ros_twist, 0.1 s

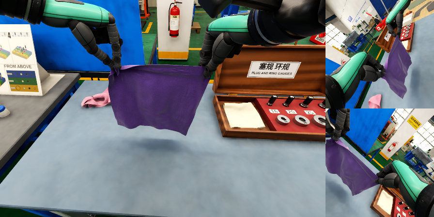R 436 -69 285, 22 11 -97, 94 25 24, 0, tips 15 43 125, 24 51 126, 5 49 126, -10 43 56, -22 42 51. L 440 134 298, 17 -20 -96, -61 74 -26, 0, tips 14 -39 125, 25 -47 125, 2 -47 125, -10 -43 56, -22 -42 51. Base. Head 4 36. Camera 149 6 443, 72 6 -70, 7 -100 -1

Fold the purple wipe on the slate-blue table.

right_twist: {linear: {x: -0.004, y: -0.002, z: 0.026}, angular: {x: -0.14, y: -0.10, z: -0.04}}
right_gripper: {position: 0.000}
right_thumb: {thumb_x: 0.000, thumb_y: 0.000, thumb_z: 0.000}
right_index: {index_x: 0.000, index_y: 0.000, index_z: 0.000}
right_middle: {middle_x: 0.000, middle_y: 0.000, middle_z: 0.000}
right_ring: {ring_x: 0.000, ring_y: 0.000, ring_z: 0.000}
right_little: {little_x: 0.000, little_y: 0.000, little_z: 0.000}
left_twist: {linear: {x: -0.008, y: 0.004, z: -0.014}, angular: {x: 0.04, y: 0.00, z: 0.15}}
left_gripper: {position: 0.000}
left_thumb: {thumb_x: 0.000, thumb_y: 0.000, thumb_z: 0.000}
left_index: {index_x: 0.000, index_y: 0.000, index_z: 0.000}
left_middle: {middle_x: 0.000, middle_y: 0.000, middle_z: 0.000}
left_ring: {ring_x: 0.000, ring_y: 0.000, ring_z: 0.000}
left_little: {little_x: 0.000, little_y: 0.000, little_z: 0.000}
cmd_vel: {linear: {x: 0.000, y: 0.000}, angular: {z: 0.00}}
head: {pan: 0.00, tilt: 0.00}
